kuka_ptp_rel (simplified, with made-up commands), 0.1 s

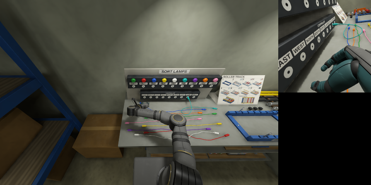R joints 22 97 80 92 25 -107 -2, 601 106 94, 83 -2 -56, -2 -100 1, 16, tips 13 19 105, 13 60 105, 5 37 62. Torso joints 579. Base. Head 0 42. Camera 24 159 739, 75 0 -66, 0 -100 0

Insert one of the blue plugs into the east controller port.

PTP_REL {A1 1.09, A2 -0.10, A3 -1.34, A4 0.60, A5 -1.04, A6 3.88, A7 -0.90}
GRIP(16.2)
